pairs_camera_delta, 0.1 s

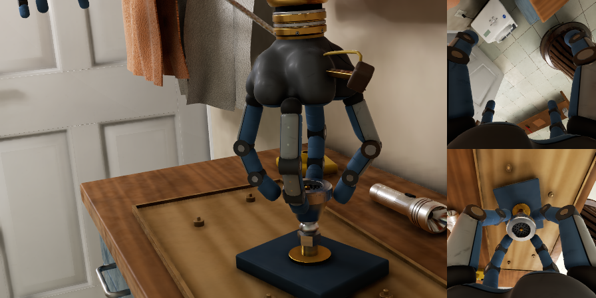R 100 46 722, 8 97 25, -94 -1 34, 63, tips 0 -41 179, 41 0 178, 0 42 179, -42 0 179. L -405 -299 1269, 14 96 23, 45 15 -88, 195, tips 0 110 179, 110 0 179, 0 -110 179, -110 0 179. Camera 355, -7 -96 -26

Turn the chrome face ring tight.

R: position x=+0 y=+0 z=+0 rotation rx=+0.1 ry=+0.5 rz=+0.2 grip=-11 thumb thumb_x=+0 thumb_y=+6 thumb_z=+0 index index_x=-5 index_y=+0 index_z=+1 middle middle_x=+0 middle_y=-5 middle_z=+0 ring ring_x=+6 ring_y=+0 ring_z=+0 | L: rotation rx=+0.0 ry=+0.0 rz=-0.1
